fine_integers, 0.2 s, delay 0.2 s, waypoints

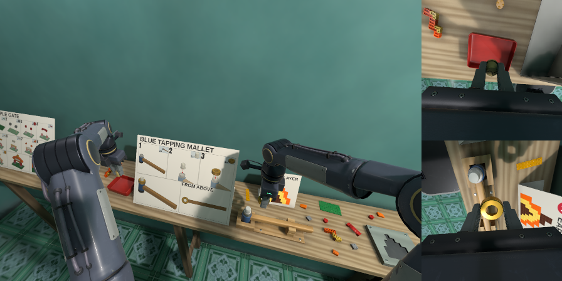R 473 -70 131, 0 0 -100, 100 -3 0, 39. L 477 555 100, 0 -1 -100, 0 -100 1, 19. Base. Camera 58 23 680, 77 20 -60, 25 -97 0
47281,-6992,13068,22524,21860,-3,3939,47724,55505,10036,31365,48,-53,1855,0,0,0

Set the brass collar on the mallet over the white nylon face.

45816,-5303,13068,15423,27340,-7,32,47670,55514,10070,31347,102,18,38,22,50,-1
